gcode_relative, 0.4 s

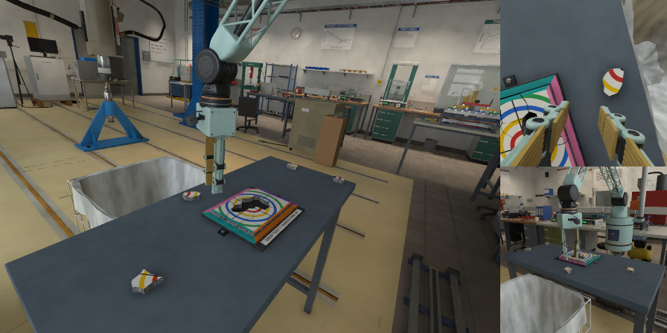R 899 97 927, -1 0 -100, 92 -39 -1, 52. Camera 423 563 1258, 54 -75 -37, -78 -62 9

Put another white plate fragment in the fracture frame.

G91 G1 X57.3 Y29.3 Z-11.2 A0.1 B0.1 C-19.5 S51.5
